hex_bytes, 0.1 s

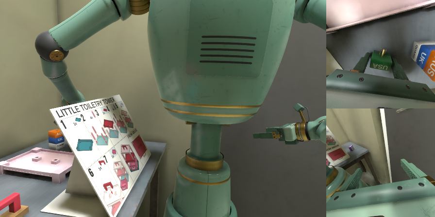R 411 206 761, -62 28 73, 76 -3 65, 110. L -376 320 851, 4 100 4, -79 1 61, 60. Base. Camera 346, 1 16 99, 100 -4 0

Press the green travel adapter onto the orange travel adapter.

8008008008008008000007F47FF8087FF8D57FE751800800800
